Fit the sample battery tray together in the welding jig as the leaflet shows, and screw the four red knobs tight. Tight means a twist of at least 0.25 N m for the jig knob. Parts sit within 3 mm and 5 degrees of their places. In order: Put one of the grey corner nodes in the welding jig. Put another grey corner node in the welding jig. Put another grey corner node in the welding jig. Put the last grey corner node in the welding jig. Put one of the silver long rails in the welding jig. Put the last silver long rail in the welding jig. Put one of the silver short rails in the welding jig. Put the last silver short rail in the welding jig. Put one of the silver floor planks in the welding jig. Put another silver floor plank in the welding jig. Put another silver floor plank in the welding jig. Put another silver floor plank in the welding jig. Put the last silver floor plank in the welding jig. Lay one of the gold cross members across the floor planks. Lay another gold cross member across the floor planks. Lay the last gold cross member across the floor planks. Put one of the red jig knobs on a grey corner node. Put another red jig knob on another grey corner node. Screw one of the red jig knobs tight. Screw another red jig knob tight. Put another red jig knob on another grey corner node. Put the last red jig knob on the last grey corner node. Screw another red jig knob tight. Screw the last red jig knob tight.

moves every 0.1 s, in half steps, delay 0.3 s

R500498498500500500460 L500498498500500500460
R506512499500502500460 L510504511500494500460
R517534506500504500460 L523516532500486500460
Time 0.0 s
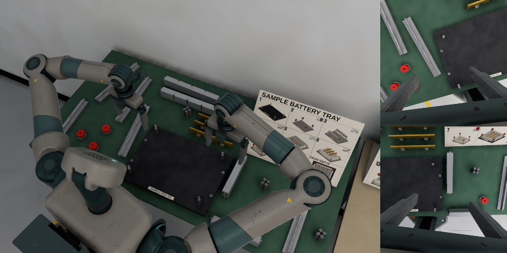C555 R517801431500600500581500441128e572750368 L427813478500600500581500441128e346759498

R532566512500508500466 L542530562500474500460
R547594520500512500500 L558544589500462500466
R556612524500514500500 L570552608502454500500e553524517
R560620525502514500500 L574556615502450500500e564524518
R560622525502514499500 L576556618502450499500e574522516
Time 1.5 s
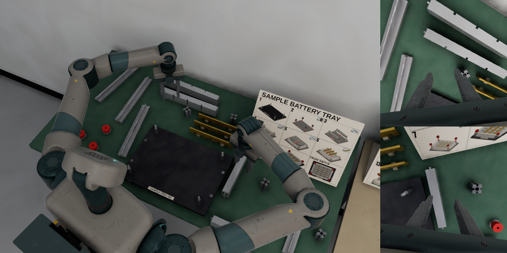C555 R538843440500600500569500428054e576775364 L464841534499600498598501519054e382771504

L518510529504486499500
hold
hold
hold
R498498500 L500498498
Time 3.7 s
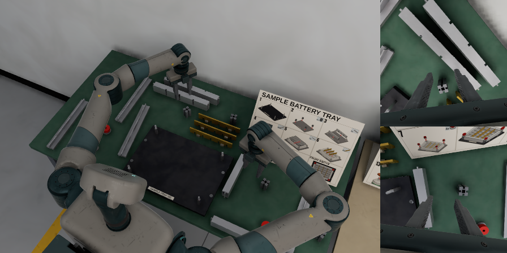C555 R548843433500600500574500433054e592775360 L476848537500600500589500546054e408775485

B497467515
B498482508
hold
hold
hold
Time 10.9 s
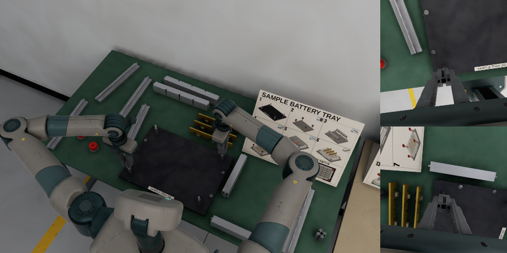C555 R518842459501600500455500411027e575775396 L419842445500600500589500455027e335772435

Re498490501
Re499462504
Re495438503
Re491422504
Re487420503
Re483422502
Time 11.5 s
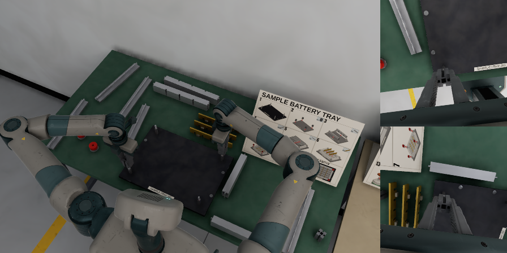C555 R518842459501600500455500411027e575773396 L419842446500600500589500455027e335772435

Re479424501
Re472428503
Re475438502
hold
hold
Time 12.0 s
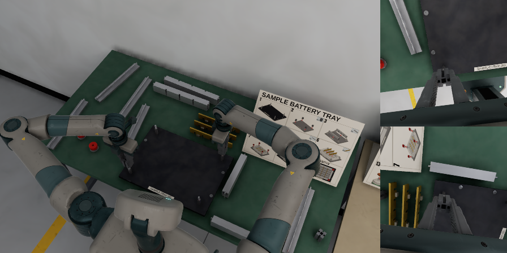C555 R518842459501600500455500411027e573756396 L419842445500600500589500455027e335772435

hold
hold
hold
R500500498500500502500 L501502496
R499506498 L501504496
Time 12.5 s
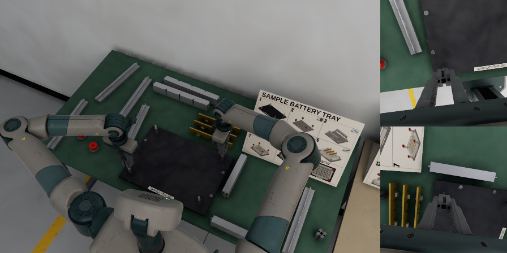C555 R518842459500600500455500411027e570748396 L419842445500600500589500455027e335772435

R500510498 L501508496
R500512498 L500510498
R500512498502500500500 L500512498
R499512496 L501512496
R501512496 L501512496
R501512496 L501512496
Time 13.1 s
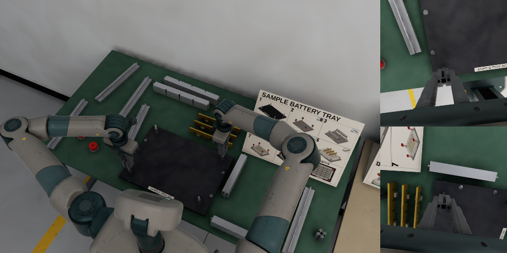C555 R518843459500600500455500411027e570750397 L419844445500600500589500455027e335773435

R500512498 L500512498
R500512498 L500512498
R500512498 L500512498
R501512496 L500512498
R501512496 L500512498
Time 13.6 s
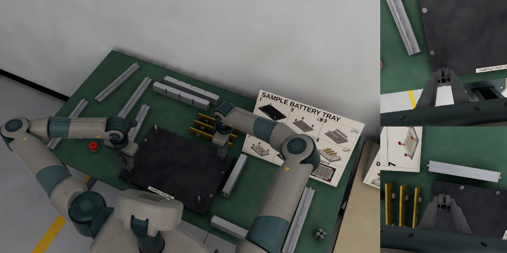C555 R518847459499600500455500411027e571751397 L419847445500600500589500455027e335774435

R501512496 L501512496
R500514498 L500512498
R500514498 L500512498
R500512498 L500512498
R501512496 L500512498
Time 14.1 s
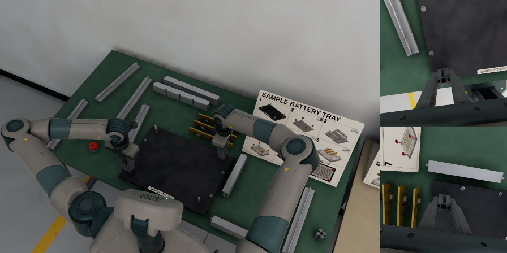C555 R518850459499600500455500411027e571753397 L419850445500600500589500455027e335775435

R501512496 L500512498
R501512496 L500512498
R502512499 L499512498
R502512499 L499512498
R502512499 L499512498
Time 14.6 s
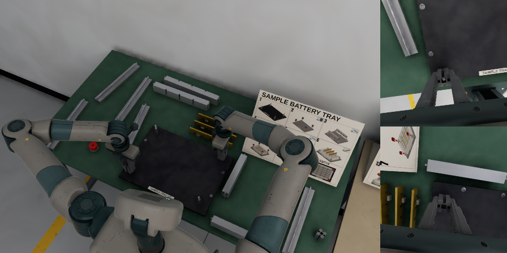C555 R518853459500600500455500411027e570755398 L419853445500600500589500455027e336776436

R500512498 L499512498
R502512499 L499512498
R502512499 L499512498
R502512499 L499512498
R502512499 L499512498
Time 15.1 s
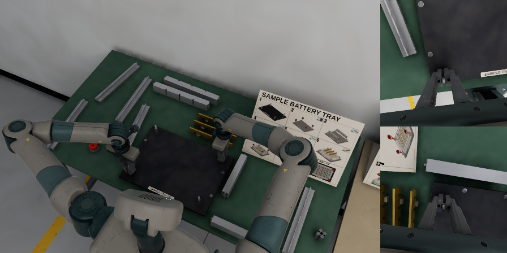C555 R518856459499600500455500411027e570757398 L419856445500600500589500455027e336777436

R502512499 L499514498
R502510499 L499512498
hold
hold
R500500498500500500517 L499500498500500500517
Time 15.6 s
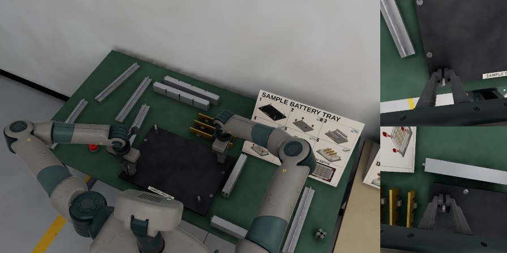C555 R518859459499600500455500411027e570759399 L419859445500600500589500455027e336778436

R500496498 L500496498
R500488498 L500490498
R501474496e499480498 L500476498
R501448496 L501452496
R504426493 L503428497
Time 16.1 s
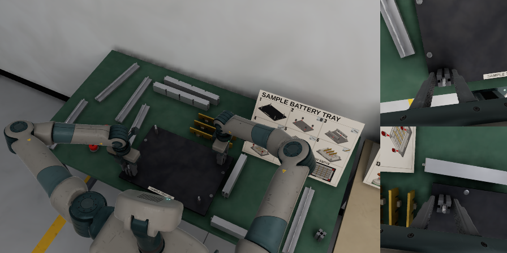C555 R518860459499600500455500411044e570760399 L419860445500600500589500455044e336778436

R516406477500502500500 L519404507e513468515
R533404457500504500500 L538398522500498500500e536464536
R558428424500506500500 L574418543500496500500e572470565
R579464398500508500500 L603450558500494502500e601484585
R593494381500510500500 L623478570500494502500e623494592
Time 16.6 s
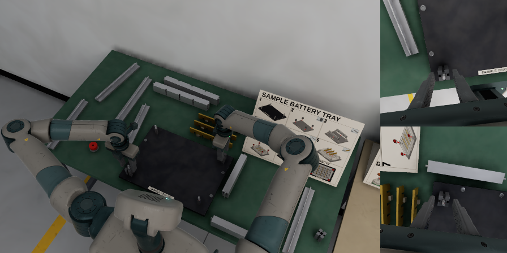C555 R519849459499600500455500411044e571752397 L420849446500600500589500455044e336775436

R597508376498512501510 L630492575500492500510e629498586
R597512374498512501500 L630498575502492500500
R595512373498510500500 L628498575502492499500
R596512371498510500500e590500386 L628500575502494499500
R598514372498510500500e583502380 L629498577502494499500
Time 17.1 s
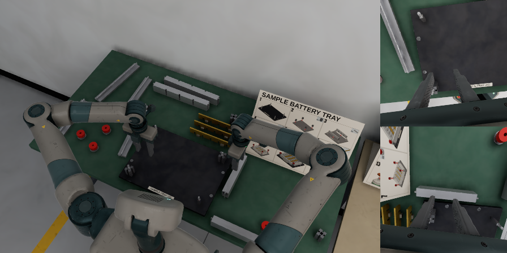C555 R535841439500600501450501414049e590742380 L440838458500600499591500458054e356771451

R595514373498512500500 L631500578502494499500
R595514373498510500500 L631498578502492499500
R595512375498510500500 L629500577502492499500
R595512375498510500500e568546344 L627498577502492499500
R595512375498512500500e557554337 L627500577502494499500
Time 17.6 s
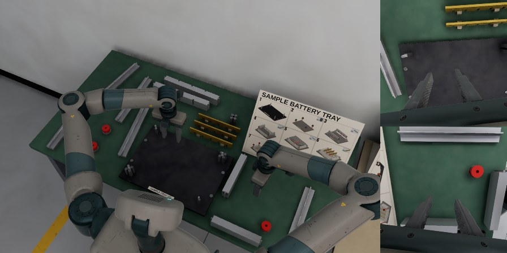C555 R555844412499600501443501418054e609742355 L468838474500600499593500463054e384771463

R595514375498512500500e547568328 L627498579502492499500
R595512375498510500500e532568322 L629500579
R592512379498510500500 L623498578504492499500
R578510394498508500500 L605500565504494499500
R559508418499508498500 L580498551
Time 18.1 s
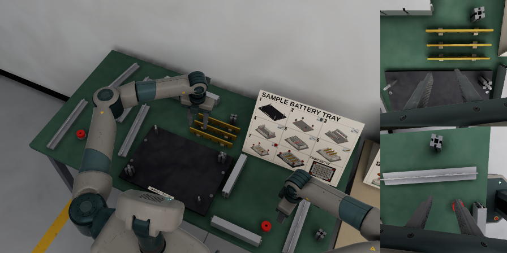C555 R575846386499600501436500423054e622751320 L496838491499600499595500468054e414771467

R535502451 L546500532
hold
hold
L495500505502498499500
L496500501
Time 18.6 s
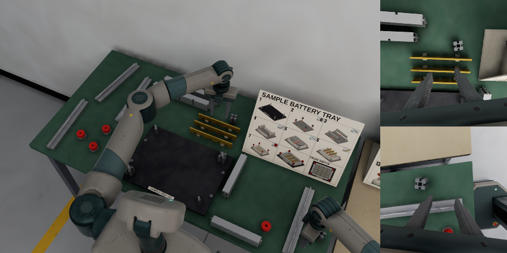C555 R591849365499600501432500427054e624763288 L517838503499600499596500472054e443771462

hold
hold
L496498499
hold
R496498501 L494498501
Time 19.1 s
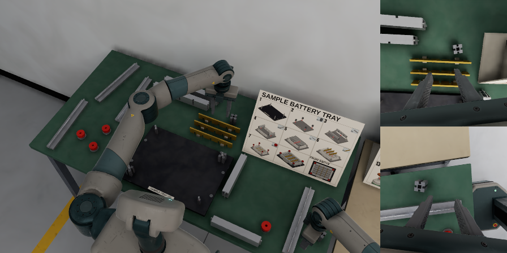C555 R591849365500600500432500427054e623763288 L518838504500600500596500473054e443771462

R493498502 L494498501
L494498501
hold
hold
hold
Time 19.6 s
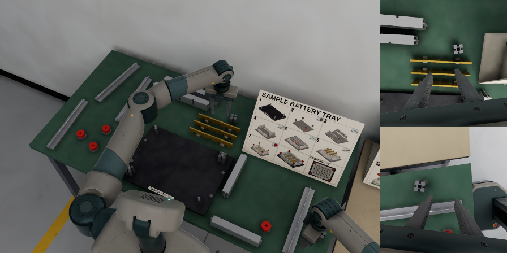C555 R591849365500600500432500427054e624763288 L517838504500600500596500473054e443771462

B501499500
B509494500
B521487500
B532481499
L505506503 B535479499
B530481499
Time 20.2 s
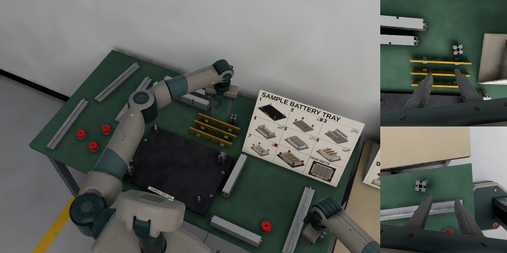C555 R592848366500600501432501427054e625763289 L518838505500600501596500473054e444771463

R495494495 B518489500
hold
hold
L491494496
hold
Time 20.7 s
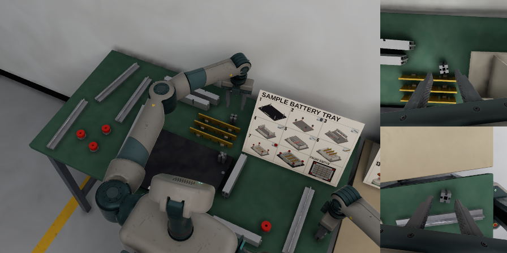C555 R608850375499600500432499427054e639763298 L534839514499600500596501473054e458771472

hold
hold
hold
hold
hold
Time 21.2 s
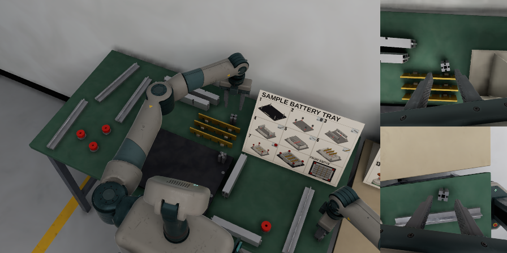C555 R606849374500600500432500427054e639763298 L533839514500600500596500472054e458771471

hold
hold
R503524497 L500524498
R507548496500502500500 L503552497
R507566496e503528511 L505586495
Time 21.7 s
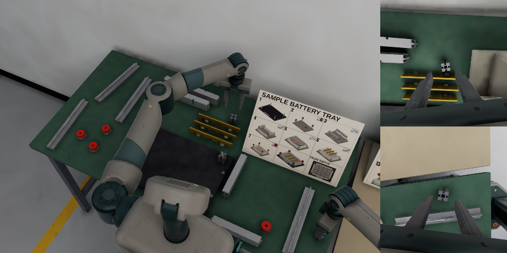C555 R606849374500600500432500427054e639762298 L533838514500600500596500473054e458771472

R502566499e504528516 L507600496
R499554498e502524517 L503596495
R496540499 L499582496
R499520498 L497558497
R498506500 L497538497
